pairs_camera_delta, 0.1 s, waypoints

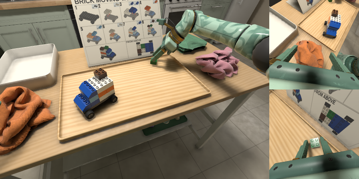R 100 -165 639, -57 48 67, 24 -68 69, 40. L -364 4 321, 44 24 87, 70 51 -50, 110. Base. Head -21 45. Camera 379, 0 -70 -71

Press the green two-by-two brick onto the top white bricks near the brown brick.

R: position x=+1 y=+5 z=+6 rotation rx=+0.1 ry=+0.0 rz=+0.0 grip=+1 | L: position x=+0 y=+0 z=-1 rotation rx=+0.2 ry=+0.1 rz=-0.1 | base forward=+0 left=+0 turn_left=-0.1 | head pan=+0.0 tilt=+0.1
